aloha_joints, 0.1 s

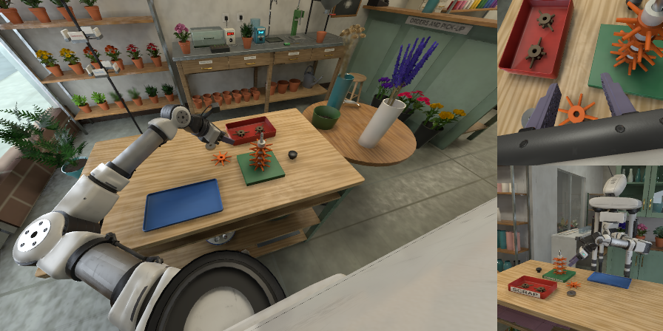R joints -55 84 79 108 76 60 22, 766 -133 139, 22 -67 -71, -95 -32 1, 55. Torso joints 633. Base. Camera 243 -28 563, 62 -24 -75, -36 -93 0
[-0.960, 1.473, 1.385, 1.888, 1.332, 1.040, 0.379, 0.50, 0.633, 0.000, 0.000, 0.000]

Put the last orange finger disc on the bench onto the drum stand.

[-0.981, 1.411, 1.432, 1.823, 1.345, 1.038, 0.491, 0.50, 0.633, 0.000, 0.000, 0.000]
